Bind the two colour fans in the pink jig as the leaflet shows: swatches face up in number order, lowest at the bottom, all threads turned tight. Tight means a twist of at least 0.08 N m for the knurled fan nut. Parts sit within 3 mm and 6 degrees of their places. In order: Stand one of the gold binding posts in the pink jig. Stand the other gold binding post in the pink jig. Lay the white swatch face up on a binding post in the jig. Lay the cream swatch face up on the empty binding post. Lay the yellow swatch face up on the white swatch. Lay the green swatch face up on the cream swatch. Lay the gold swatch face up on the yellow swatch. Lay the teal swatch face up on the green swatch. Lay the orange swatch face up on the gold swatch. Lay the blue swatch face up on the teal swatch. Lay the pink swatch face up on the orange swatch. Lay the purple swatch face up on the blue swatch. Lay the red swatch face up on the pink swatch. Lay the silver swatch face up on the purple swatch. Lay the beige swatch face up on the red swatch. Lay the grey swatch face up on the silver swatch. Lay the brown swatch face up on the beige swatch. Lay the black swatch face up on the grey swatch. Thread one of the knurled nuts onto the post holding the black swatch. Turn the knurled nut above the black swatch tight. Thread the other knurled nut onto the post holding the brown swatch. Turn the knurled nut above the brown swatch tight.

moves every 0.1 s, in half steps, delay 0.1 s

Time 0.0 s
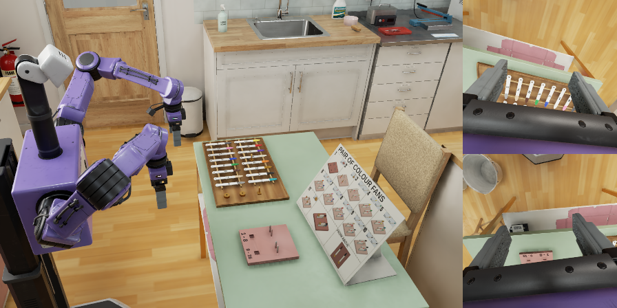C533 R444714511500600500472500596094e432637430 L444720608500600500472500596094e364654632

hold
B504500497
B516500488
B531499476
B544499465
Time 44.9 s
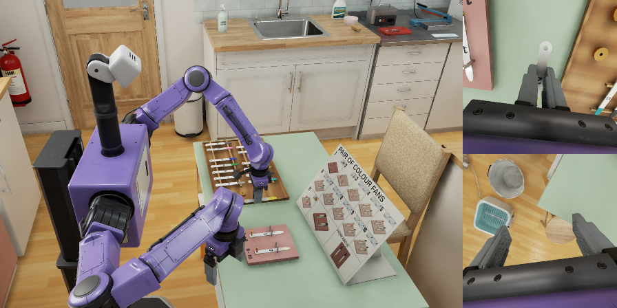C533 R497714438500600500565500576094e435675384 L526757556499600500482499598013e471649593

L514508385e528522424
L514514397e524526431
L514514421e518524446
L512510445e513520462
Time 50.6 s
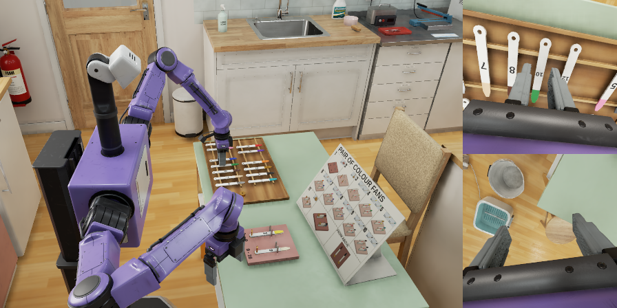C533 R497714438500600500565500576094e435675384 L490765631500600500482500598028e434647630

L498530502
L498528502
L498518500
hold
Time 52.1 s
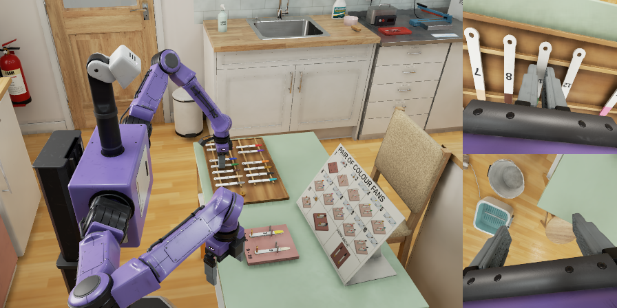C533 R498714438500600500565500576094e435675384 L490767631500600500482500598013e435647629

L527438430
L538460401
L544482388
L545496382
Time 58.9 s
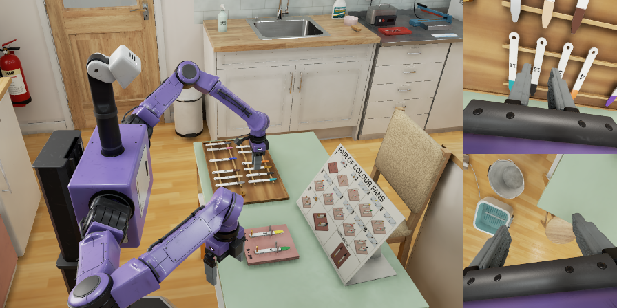C533 R497714438500600500565500576094e435675384 L527759619500600499482501598028e457658625

L497536542e504524511
L499524516e506514503
Le504506501
hold
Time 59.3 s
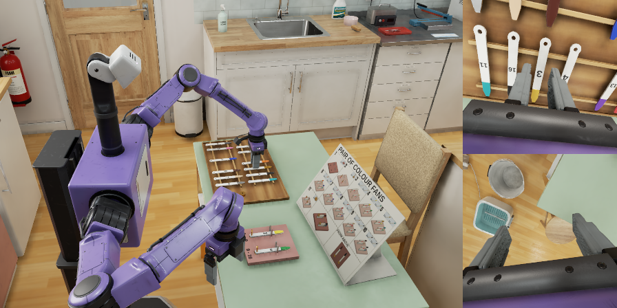C533 R497714438500600500565500576094e435675384 L526765627500600500482500598028e456663628

hold
hold
L500518500
L500532500
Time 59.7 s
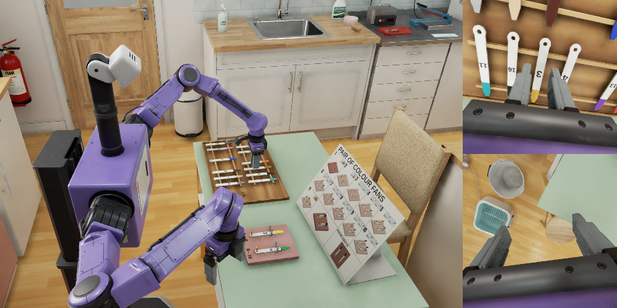C533 R497714438500600500565500576094e435675384 L526765627500600500482500598028e456663628

L498532500
L500516500
hold
L500500500
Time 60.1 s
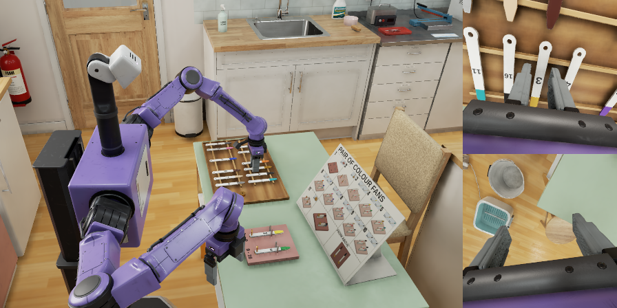C533 R497714438500600500565500576094e435675384 L526770627500600500482500598028e458665628

L500500500500500500472
hold
hold
hold
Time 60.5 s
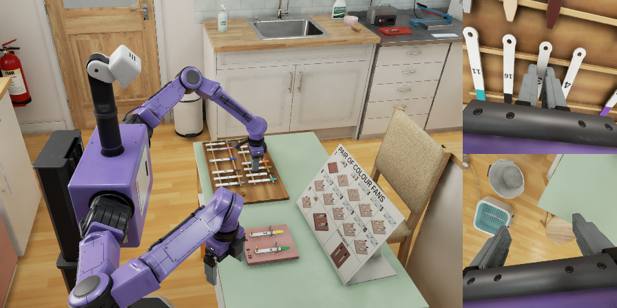C533 R497714438500600500565500576094e435675384 L526770627500600500482500598013e458665628

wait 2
L499474496
L500448486
L500432453e486460489
L500438421e496456477
L501460391e512460464
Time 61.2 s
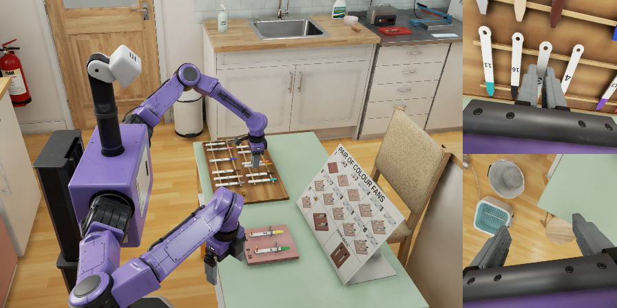C533 R497714438500600500565500576094e435675384 L526761622501600500482500598013e456659626

L503482377e527466452
L502496370e534472445
L502500370e537476441
L500500370e537480437
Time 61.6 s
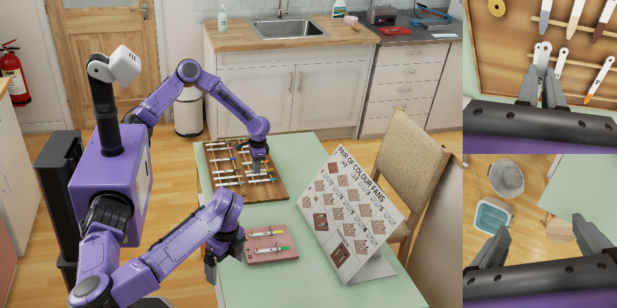C533 R497714438500600500565500576094e435675384 L526757603500600501482499598013e460654619

L500500370e538484434
L502500370e537488429
L503500368e535492427
L502500370e533496425
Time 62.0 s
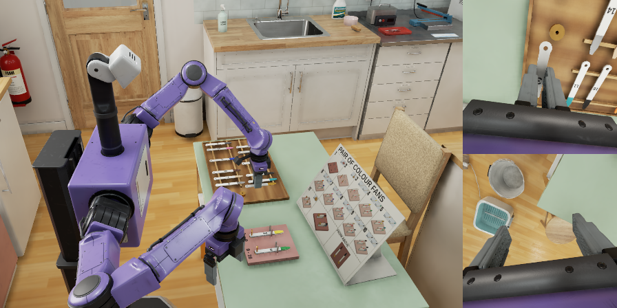C533 R497714438500600500565500576094e435675384 L526757575500600501482499598013e468650602

L502500370e532500422
L504502371e530506420
L506504371e529512418
L509508378e526518419
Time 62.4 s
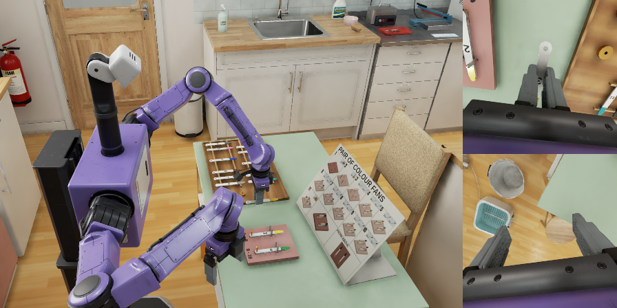C533 R497714438500600500565500576094e435675384 L527758551500600501482499598013e474651587

L511512390e525524427
L511514415
L510510441
L507506469
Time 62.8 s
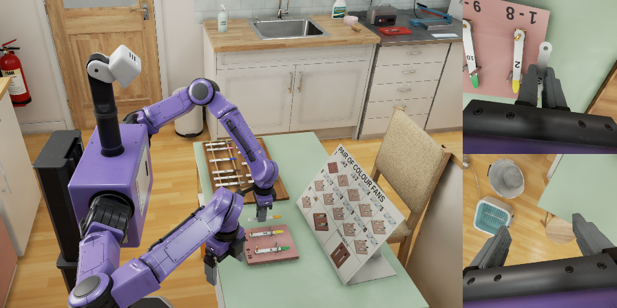C533 R497714438500600500565500576094e435675384 L528760532500600501482499598013e478655575

hold
L500500500
hold
hold
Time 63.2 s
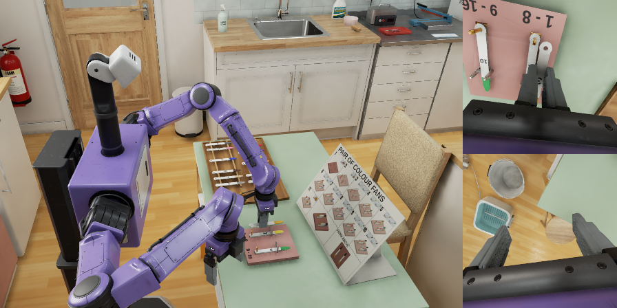C533 R497714438500600500565500576094e435675384 L529760530500600500482500598013e478656574

hold
hold
L502500486
L503502472
L502506474
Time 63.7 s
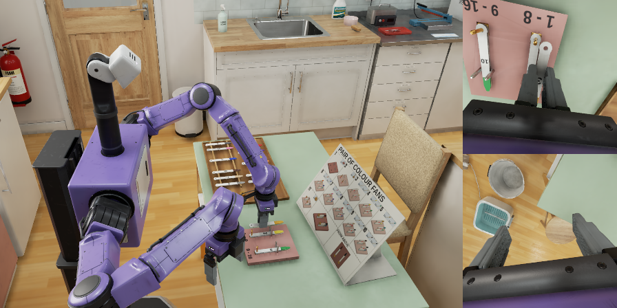C533 R497714438500600500565500576094e435675384 L529760528500600500482500598013e478656574

L500510486
L501514496
L500516502
L500520502
